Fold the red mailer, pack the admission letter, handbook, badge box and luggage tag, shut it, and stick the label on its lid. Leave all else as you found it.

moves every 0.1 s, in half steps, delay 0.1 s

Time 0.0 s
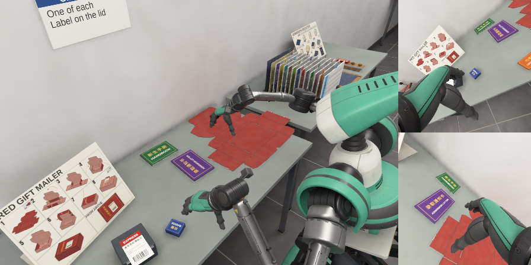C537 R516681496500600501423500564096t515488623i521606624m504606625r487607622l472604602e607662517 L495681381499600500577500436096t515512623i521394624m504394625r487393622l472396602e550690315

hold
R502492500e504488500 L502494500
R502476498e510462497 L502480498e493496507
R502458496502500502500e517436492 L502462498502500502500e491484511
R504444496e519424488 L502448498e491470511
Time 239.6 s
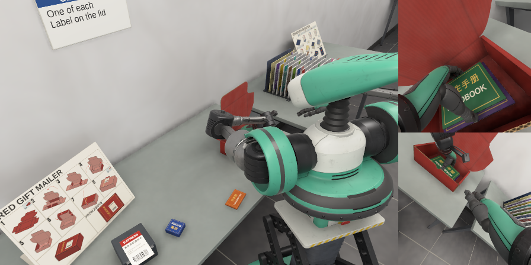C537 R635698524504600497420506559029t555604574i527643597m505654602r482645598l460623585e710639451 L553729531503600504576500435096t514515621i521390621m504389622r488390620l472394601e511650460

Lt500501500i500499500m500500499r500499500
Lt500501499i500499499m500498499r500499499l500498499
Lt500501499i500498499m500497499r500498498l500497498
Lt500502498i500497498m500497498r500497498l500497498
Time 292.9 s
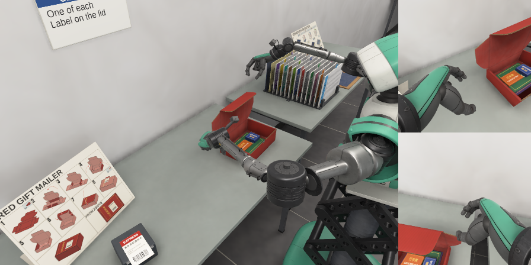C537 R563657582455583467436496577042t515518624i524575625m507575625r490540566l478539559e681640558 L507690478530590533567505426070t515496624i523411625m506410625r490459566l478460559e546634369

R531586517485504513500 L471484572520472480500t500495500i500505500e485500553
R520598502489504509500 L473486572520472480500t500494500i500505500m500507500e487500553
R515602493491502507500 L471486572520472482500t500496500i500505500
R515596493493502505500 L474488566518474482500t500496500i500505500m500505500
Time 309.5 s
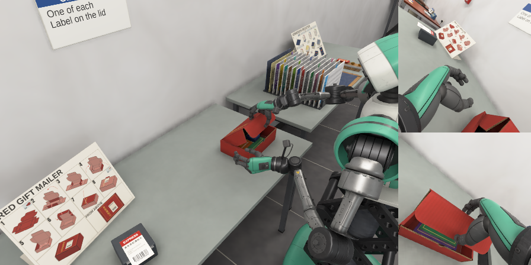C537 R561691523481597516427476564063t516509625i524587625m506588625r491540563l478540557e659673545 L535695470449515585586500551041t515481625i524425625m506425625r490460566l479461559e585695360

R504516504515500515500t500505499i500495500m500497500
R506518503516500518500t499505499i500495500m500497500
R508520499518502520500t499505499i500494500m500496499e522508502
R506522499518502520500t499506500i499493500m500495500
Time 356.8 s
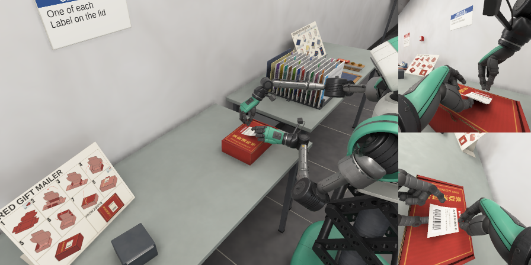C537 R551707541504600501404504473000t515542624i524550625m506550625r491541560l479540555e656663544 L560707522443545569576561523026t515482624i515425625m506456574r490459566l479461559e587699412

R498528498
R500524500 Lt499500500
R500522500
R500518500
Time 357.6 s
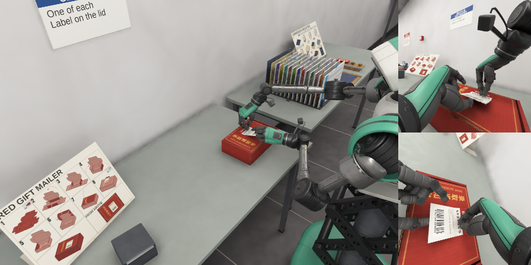C537 R550712540503600501404503473000t514543624i523548625m505549624r490541560l479540555e655666542 L561707522443545569576561523026t515482624i515425625m506456574r490459566l479461559e588699412

R504520504i497486493r500501497
R503518506l500501498
R503506506r500501498
R506494505i498487493
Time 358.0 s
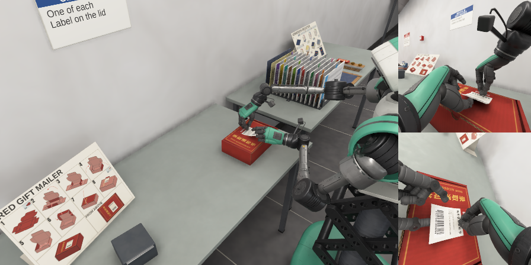C537 R550712540503600501404503473000t513545623i522548625m505548624r490542557l478541552e655666542 L561707522443545569576561523026t515482624i515425625m506456574r490459566l479461559e588699412

R517486496l500500499e517490514
R526480484
R534486477
R535500475r500501499
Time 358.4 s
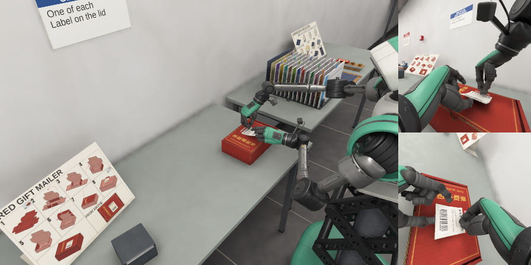C537 R554710539503600501404503473000t513545623i520550625m505548624r490543556l478542551e658665545 L560708522443545569576561523026t515482624i515425625m506456574r490459566l479461559e588699412

R522512484
R507518493
R500520498t505524488i499486494m500489494r499501499l500501499
R500516500t503516492i501491496m500493496r499501498l500501498
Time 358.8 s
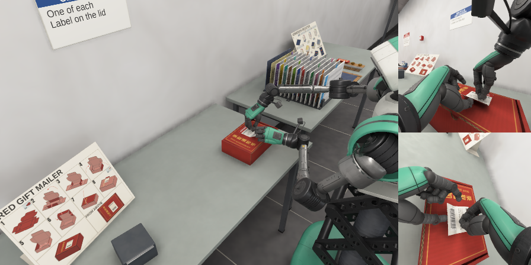C537 R558712536503600501404504473000t513545623i520550625m505548624r490543556l478542551e663666546 L560708522443545569576561523026t515482624i515425625m506456574r490459566l479461559e588699412

R502518500t502508496i503496498m499498498
R502522500t500500499i503500500m499502500r500501498l500501499
Ri501502501m501502501r500499502l501499502
Rt502511495i499498499m500496498r500498504l501498504
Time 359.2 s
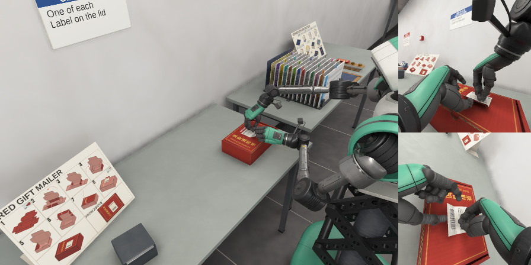C537 R557713536502600501404502473000t514543623i523547624m504549624r490544554l477543549e663667546 L561707522443545569576561523026t515482624i515425625m506456574r490459566l479461559e588699412

Rt504524489i498492496m500490495
Rt505529485i497489495m499488493r500500501l501500501
Rt505527486r500501499
Rt504523488i496492497m500489494l500501499
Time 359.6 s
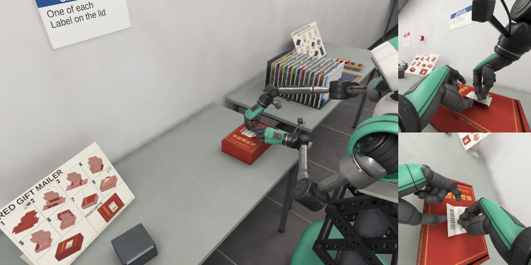C537 R557713536502600501404502473000t516549621i525545623m507548623r490542558l478541552e663667546 L561708522443545569576561523026t515482624i515425625m506456574r490459566l479461559e588699412

Rr500500499
Rt502523488i494491495m497488493r500500499l500500499 L500500498
Rm498488493 L505500494
R504520502i496491495 L509502493
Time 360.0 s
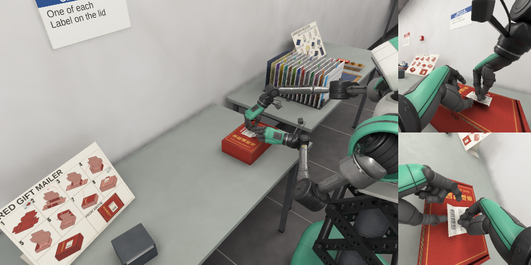C537 R557713535502600501404502473000t514549621i522546624m505548623r490543556l478542551e663667546 L561707521443545569576561523026t515482624i515425625m506456574r490459566l479461559e588699412

Ri499489494 L509502493
L511500491
Ri497490495 L513498487
Ri498489495 L518498484
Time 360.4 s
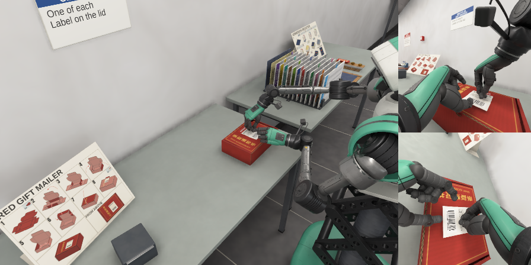C537 R557713535502600501404502473000t514550621i521546623m505548623r490543556l478542551e663667546 L564707519443545569576561523026t515482624i515425625m506456574r490459566l479461559e588699410

Ri497490496 L518498484
Ri496493497 L511498489
Ri497490495
hold
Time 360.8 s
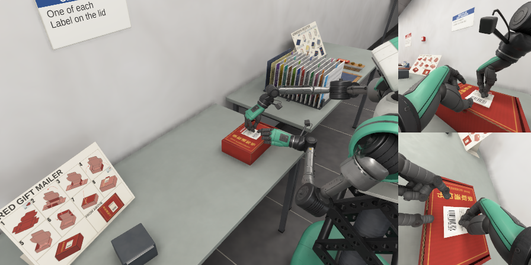C537 R557713535502600501404502473000t514551621i522544623m505548623r490543556l478542551e663667546 L567706516443545569576561523026t515482624i515425625m506456574r490459566l479461559e589700408

Ri496492496
Ri496494497m500489494
hold
R504512502i496493496 L503494490e491498493
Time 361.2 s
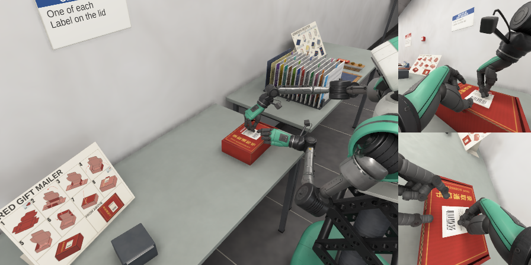C537 R557713535503600500404503473000t515551621i523544623m505547623r490543556l478542551e663667546 L566707516443545569576561523026t515482624i515425625m506456574r490459566l479461559e589700408

R504502504i497491495 L505482470
R506492503i497490495 L499472452
R510482497i499489494 L486464440
R521476488 L474462433
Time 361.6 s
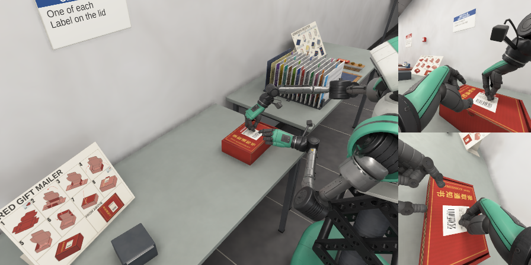C537 R558712536504600501404504473000t515552621i523546624m505548623r490543556l478542551e663667546 L567702509444545569576561523026t515482624i515425625m506456574r490459566l479461559e587700403

R534480481i496490495 L467464430e468478433
R538494480t502513493i499493497m500492496r500501498l500501498 L462464432e468472433
R534506483t500505497i499498500m500496499 L460464434e470468433
R523516488t499496501i499503502m501501501r500501498l500501498 L460464434e475466429
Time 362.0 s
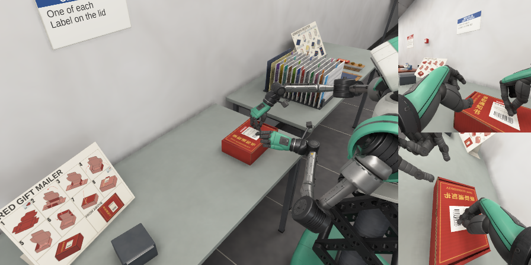C537 R565709532503600501404503473000t515553620i525545623m504546623r490543555l478542550e669667548 L560695495444545569576561522026t515482624i515425625m506456574r490459566l479461559e581696389

R511520493t498492502i500503501m501502502r499500500l500500501 L460464432e477462429
R502522498t498492502i501502501m501503502r500499503l501499503 L469472445500498500500e485466444
R500520500t497493501r500498505l501498505 L485486472
R500514500m500503501
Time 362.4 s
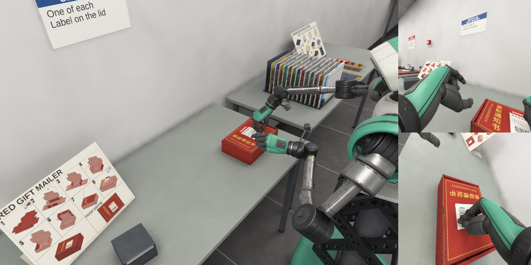C537 R567713531503600501404503473000t515550620i525547625m505547624r490543556l478542551e672668549 L553688483443545569576561523026t515482624i515425625m506456574r490459566l479461559e576689375

Rt496494501i502503501r500499503
Rt496494501i502504501
Ri503504501m499504502
R504506500t495494501l501500501
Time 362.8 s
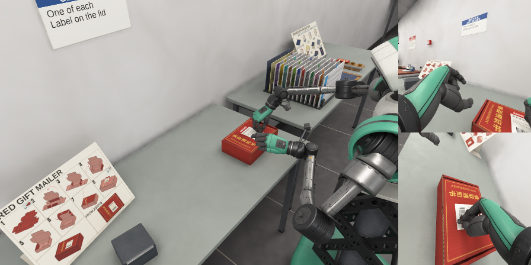C537 R566713531503600500404503473000t515549619i525546624m505546623r490541560l478541554e672668548 L553688483443545569576561523026t515482624i515425625m506456574r490459566l479461559e576688375

R504494500i503506502m499504503
R497484494t495494501i503506502
R482478482502500500500t495494501
R473486469
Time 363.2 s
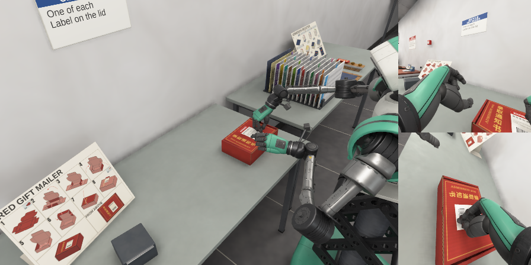C537 R566711530503600500404503473000t515549619i527550625m504546624r490541560l479541555e671668549 L553688483443545569576561523026t515482624i515425625m506456574r490459566l479461559e576688375

R469498465
R474508473
R487514487t495495501
R498520498
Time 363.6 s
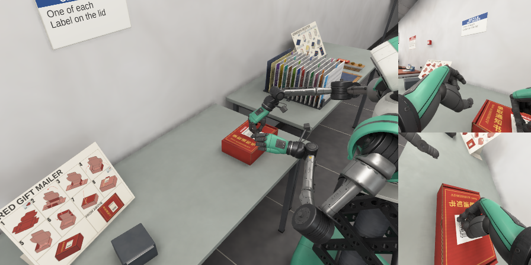C537 R560711524504600501404504473000t515547619i528551626m504546624r490541560l479541555e665668546 L553688483443545569576561523026t515482624i515425625m506456574r490459566l479461559e576688375

R502520500
R502516500i501500500e502500502
Ri500501500
Ri500501500
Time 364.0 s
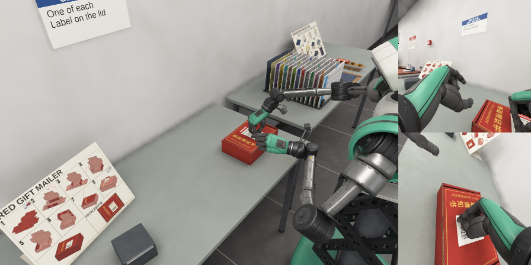C537 R560713524502600501404502473000t515547619i527549625m504546624r490541560l479541555e665668546 L553688483443545569576561523026t515482624i515425625m506456574r490459566l479461559e576688375

Rm499505502
R504508502
R504496504
R495486510m500504502
R480480520
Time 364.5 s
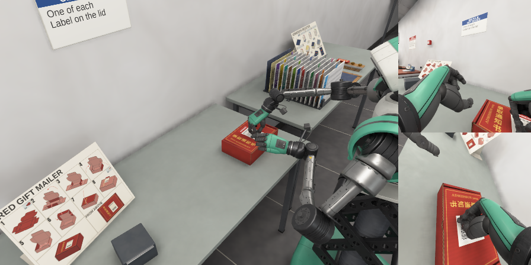C537 R560713524503600501404503473000t514546619i527549625m503548625r490541560l479541555e665668546 L553688483443545569576561523026t515482624i515425625m506456574r490459566l479461559e576688375

R469486527i501502501
R465498533m500502501 L500500498
R471508525
R485514515t495497501i499500500
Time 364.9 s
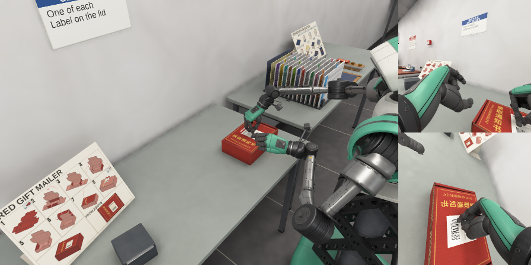C537 R555710529504600501404504473000t514546619i527550626m504549625r490541560l479541555e660667545 L553688483443545569576561523026t515482624i515425625m506456574r490459566l479461559e576688375

R496518504
R502518500i498499500
R504518500i499499500
hold
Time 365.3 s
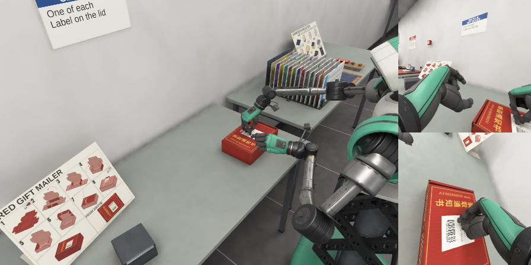C537 R553712531503600501404503473000t514545619i526549625m504549625r490541560l479541555e658667543 L553688483443545569576561523026t515482624i515425625m506456574r490459566l479461559e576688375

hold
hold
R504510504
R504498504
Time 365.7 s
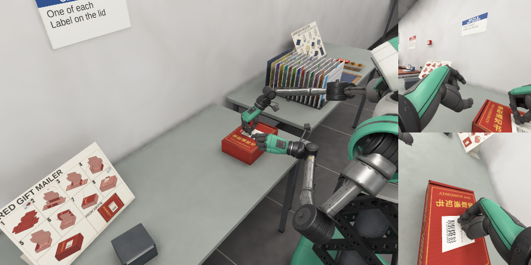C537 R553712530502600501404502473000t514545619i525549625m504548625r490541560l479541555e658667543 L553688483443545569576561523026t515482624i515425625m506456574r490459566l479461559e576688375

R504492502i499499500
hold
hold
hold
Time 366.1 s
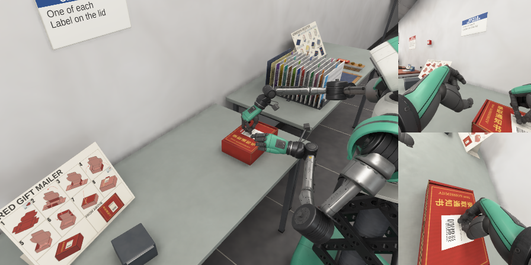C537 R553711531503600501404504473000t512544620i524548625m504551626r490541560l479541555e658667544 L553688483443545569576561523026t515482624i515425625m506456574r490459566l479461559e576688375

Rt498499500
hold
R498498502
R487494513i499500500
R474490524t498500500
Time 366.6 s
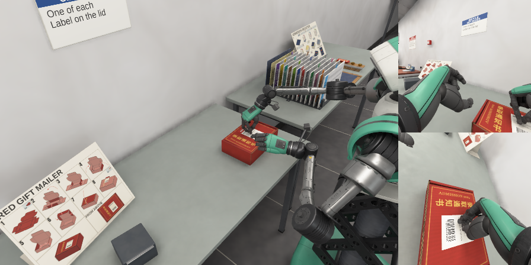C537 R553711531503600501404504473000t511544620i524547625m504551626r490541560l479541555e658667544 L553688483443545569576561523026t515482624i515425625m506456574r490459566l479461559e576688375

R465494529m500499499
R467502527
R480512518
R493516507
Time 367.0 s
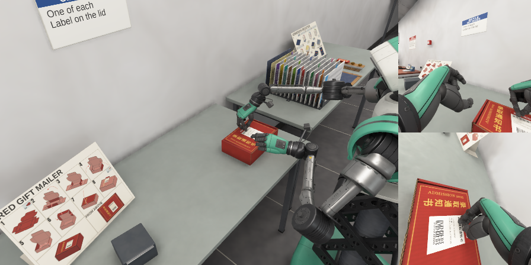C537 R547711536504600501404504473000t511544619i523548625m503551626r490541560l479541555e652665541 L553688483443545569576561523026t515482624i515425625m506456574r490459566l479461559e576688375

R500518502
R502520500500500500500t498492502i501502501m501501502r500499506l500498505
Rm501502502
Rt498492501
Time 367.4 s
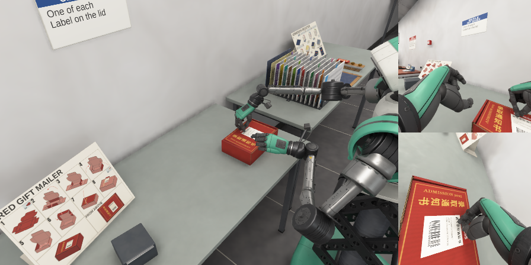C537 R546712537503600501404503473000t511542620i523548625m504549625r490541562l479540556e651665540 L553688483443545569576561523026t515482624i515425625m506456574r490459566l479461559e576688375

Rm500503502
Rt499497500
R506506501t501493501i500502501m500503502
R508494503t503506498i499497499m500498499r500500498l501501499
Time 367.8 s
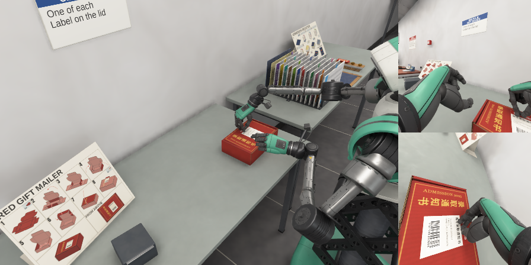C537 R545712537502600501404503473000t509534621i524547625m505548625r490540566l478539560e651665540 L553688483443545569576561523026t515482624i515425625m506456574r490459566l479461559e576688375

R517488514t504519493i497491495m500492495r500500497l501500497
R524484526t505527489i496487493m499487492r500500497l501500497e524490520
R531492533t503518493i498492496m500491494r500500497l501500497e528492521
R529500529t502507498i500497499m499495497r500500497l501500497
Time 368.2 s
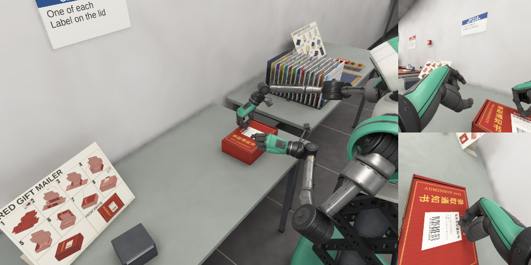C537 R548711540504600501404504473000t512541619i522543623m505547624r490540564l479539557e653664542 L553688483443545569576561523026t515482624i515425625m506456574r490459566l479461559e576688375

R518512518t501499500i500502501m497498499r500500497
R507518507t500492502i500506502m497502501r500500497l500500498
R500520500r500501497l500500498
R500518500i500502501m500501501r500501498l500501499
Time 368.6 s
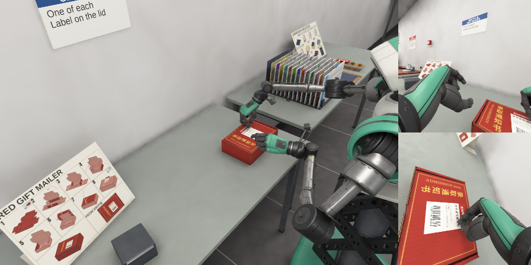C537 R552712544504600501404504473000t513539620i523546624m505549625r490540560l479539554e657665544 L553688483443545569576561523026t515482624i515425625m506456574r490459566l479461559e576688375

Rt501509498i499497499m500497499r500501500
Rt503522492i498492496m500492495l500501500
R502516502t504526489i497490494m499489493r499501499l500501499
R504514500t503515494i498495497m500494496r500501497l500501498
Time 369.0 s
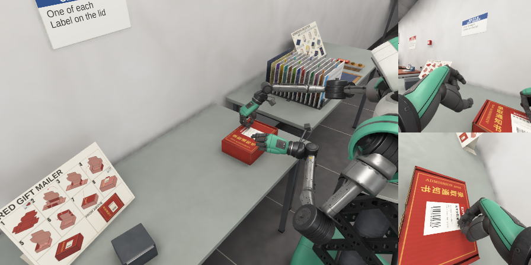C537 R552713544503600501404503473000t513540620i523544623m504546623r490541559l479540553e657665543 L553688483443545569576561523026t515482624i515425625m506456574r490459566l479461559e576688375

R504502502t502504498i499500500m500498499
R506490501t501496501i502503501m500502501r500501498l500501498
R515484487t500491502i501504502m502504502
R527482474r499500501l500500501
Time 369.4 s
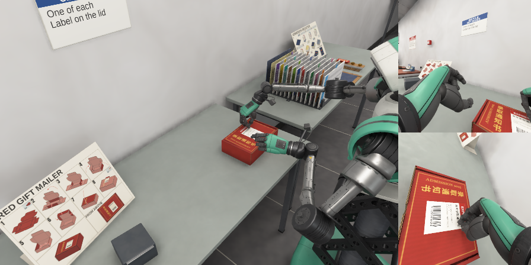C537 R552712544504600501404504473000t513541620i523546624m504547624r490542556l478541551e657665544 L553688483443545569576561523026t515482624i515425625m506456574r490459566l479461559e576688375

R535492469t500495502r500499503l501499503
R533502471t501510498i499495498m500495498r500499503l501499503
R520512482t503522492i497489495m500489494
R507520493t504525489i496488494m499488493r500501499l500500499
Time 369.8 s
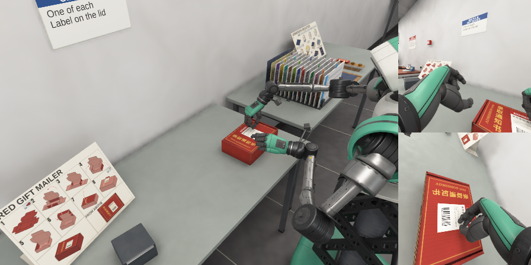C537 R558710539503600501404503473000t513537621i524547625m505548624r490542558l479541553e664666547 L553688483443545569576561523026t515482624i515425625m506456574r490459566l479461559e576688375

R500520498t503518492i496492496m499491494r500501497l500501498
R500518500t502508496i498496498m498495497
Rt501500500i502499500m497500500r500501498l500501498
Rt500492502i502504502m498504502r500501498l500501498
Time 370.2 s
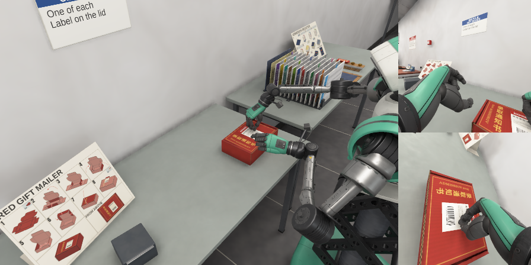C537 R559713538503600501404503473000t514542620i522546624m507547623r490542557l478541551e664667546 L553688483443545569576561523026t515482624i515425625m506456574r490459566l479461559e576688375

R502514498r500501500l501500500
Rt501494501r500499502l501499502
R502510498r500499503l501499503
R502506498t502510497i500500499m500497499r500499503l500499503
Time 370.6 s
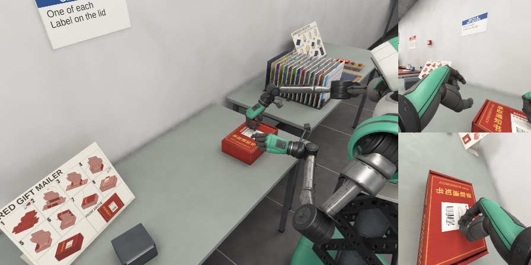C537 R559713538503600501404503473000t514534622i523545624m505548624r490543556l479542551e664667546 L553688483443545569576561523026t515482624i515425625m506456574r490459566l479461559e576688375

R502504498t503522491i499494496m499492495
Rt504526489i497491495m499489493r499500499l500500499
Rt502514494i498495498m501495497r499501497
Rt501502499i499500500m501500500l500501498
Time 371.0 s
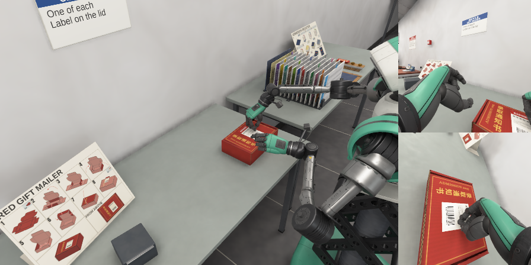C537 R559713538503600501404504473000t515543619i524545623m504544622r490542559l478541553e664667546 L553688483443545569576561523026t515482624i515425625m506456574r490459566l479461559e576688375

Rt500493502i500503502m500503502r500501498l500501498
Rt499490503i501504502m501505503r500501498
Rm501504502r500500501l501500501
Rt500495501r500499503l501499502
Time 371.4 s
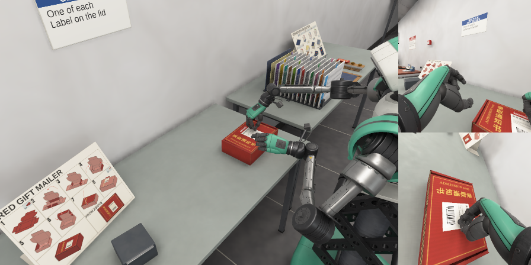C537 R559713538503600501404504473000t514538621i523546624m505547624r490543556l478542551e665667546 L553688483443545569576561523026t515482624i515425625m506456574r490459566l479461559e576688375

R500506498t501504499i500502501m500499500r500498504l501499503
R502506496t502517494i499496497m500494496r500499502
R505506494t504527489i497491495m499489493r500500499
R507504495t503520492i497492496m499491495r500501497l500501498
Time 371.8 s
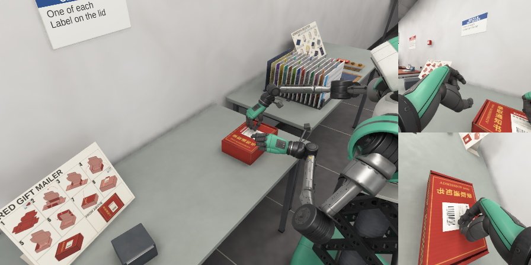C537 R559713537503600501404503473000t514538621i523545624m505547623r490541559l479541554e665667546 L553688483443545569576561523026t515482624i515425625m506456574r490459566l479461559e576688375

R509504495t502509496i498498499m499496497
R509502493t500500499i499502501m498500500r500501497l500501498
R507496495t500492502i501504502m498504502l500501498
R505488494r500501500l500500499
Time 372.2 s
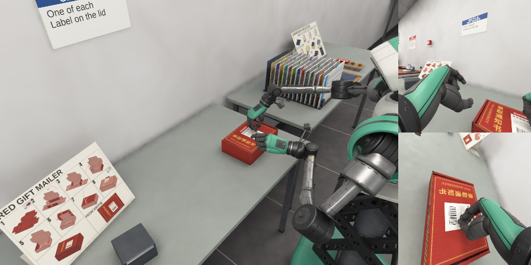C537 R561713536503600501404503473000t515541620i524547624m506547623r490543556l478542551e666668547 L553688483443545569576561523026t515482624i515425625m506456574r490459566l479461559e576688375

R506470497m500502501r500500502l501499502
R512448499t501509497i498495497m500495497r500499503l501498503e509476513
R524442504t501510497i498496498m500496497r500498502l501499503
R536448505t500504500i500503500m500502500r500498503l501499504
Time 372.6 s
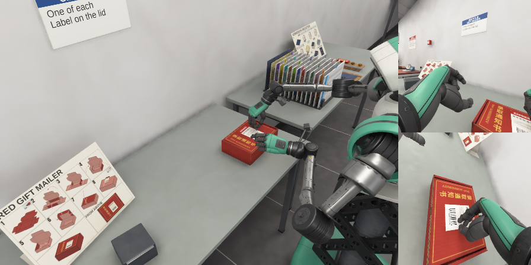C537 R562707536503600501404504473000t516536622i524548625m505548624r490542558l479541552e667665548 L553688483443545569576561523026t515482624i515425625m506456574r490459566l479461559e576688375

R545462508t499494502i501512501m501513502r500498504l500499503
R547474509t499491503i501513501m501513502r500499507
R545484508i500511501m501511501l500500502
R545486508t500493501i499508500m500508500l500500502
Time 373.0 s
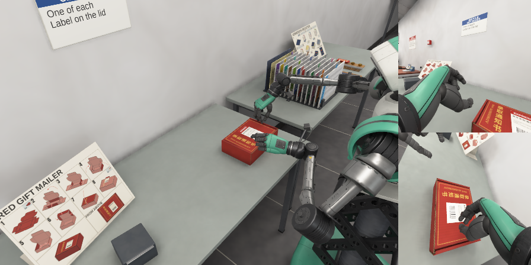C537 R571699537503600501404503473008t515535623i525557625m506558625r490540563l479540556e675662552 L553688483443545569576561523026t515482624i515425625m506456574r490459566l479461559e576688375

R545486510i499505500m500506500
R545486510t500494501i500506500m500507500l500500502
R545486508i500504500m500504500
R545486508t500493500i500507500m500506500
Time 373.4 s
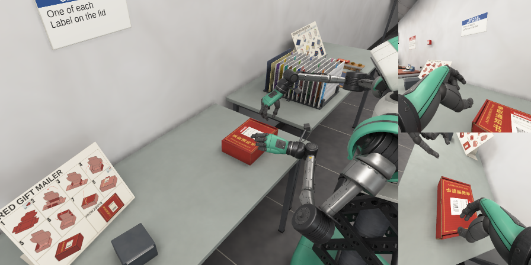C537 R580696539503600501404503473024t515527624i524566625m506567625r490540566l478540558e684661554 L553688483443545569576561523026t515482624i515425625m506456574r490459566l479461559e576688375

R545484510t500496500i500504500m500503500
R545486508t500493500i500507500m500507500
R545486508t500497500i500503500m500503500
R545486510t501493500i500507500m500507500
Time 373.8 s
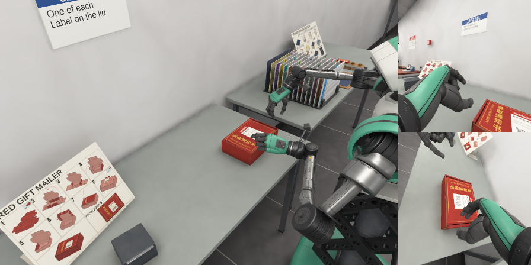C537 R590693541503600501404503473040t514519624i524574625m506574625r490540566l478540559e696657555 L553688483443545569576561523026t515482624i515425625m506456574r490459566l479461559e576688375

R535488507
R518494504m500504500
Rt500498500
hold
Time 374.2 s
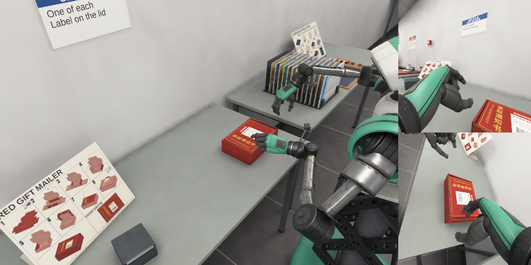C537 R596691543503600501404503473050t515514624i524580625m506580625r490540566l478540559e700656555 L553688483443545569576561523026t515482624i515425625m506456574r490459566l479461559e576688375

hold
hold
hold
hold
